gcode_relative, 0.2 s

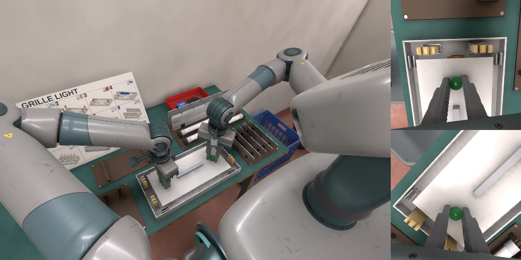R 423 -105 45, 0 0 -100, 79 62 0, 23. L 417 114 45, 0 1 -100, 99 14 0, 23. Base. Camera 54 221 734, 57 -37 -73, -51 -86 3

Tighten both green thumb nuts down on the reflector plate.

T1 G91 G1 X0.0 Y0.0 Z0.0 A0.0 B0.0 C0.0 S13.1
T2 G91 G1 X0.0 Y0.0 Z0.0 A0.0 B0.0 C0.0 S13.1
